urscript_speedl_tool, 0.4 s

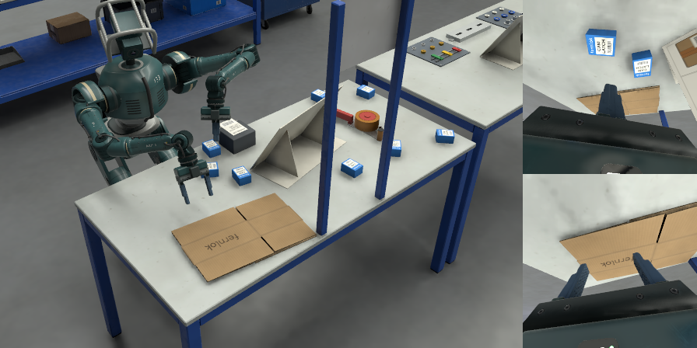R -228 1350 1654, 24 88 -40, 86 0 51, 80. L -181 1296 1943, -1 91 -42, 100 0 -2, 0. Base. Camera 1468, 0 60 80, 100 1 0

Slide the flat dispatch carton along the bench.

speedl(in_tool([0.000, 0.000, 0.000, 0.00, 0.00, 0.00]), a=5) # right
rq_move(70) # right
speedl(in_tool([0.000, 0.000, 0.000, 0.00, 0.00, 0.00]), a=5) # left
rq_move(254) # left
set_base([0.050, -0.057, 0.013])
